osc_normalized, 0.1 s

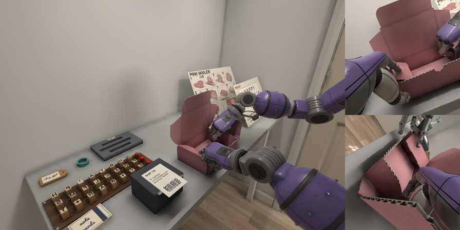R 522 -47 23, 42 1 -91, 2 100 2, 0, tips 17 36 106, 19 50 108, 7 46 62, -10 43 56. L 421 140 48, 39 -28 -88, -92 -2 -40, 29, tips 13 -29 125, 17 -102 125, 6 -44 74, -10 -40 66. Base. Camera 177 614 449, 62 -68 -39, -73 -68 1

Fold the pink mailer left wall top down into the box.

[0.000, 0.000, 0.000, 0.000, 0.000, 0.000, 1.00, 0.000, 0.000, 0.000, 0.000, 0.000, 0.000, 0.000, 0.000, 0.000, 0.000, 0.000, 0.000, -0.001, -0.001, 0.010, -0.010, 0.059, 0.010, 0.39, 0.006, -0.042, -0.004, 0.000, 0.000, 0.000, 0.000, 0.000, 0.000, 0.000, 0.000, 0.000, 0.000, 0.000, 0.000]
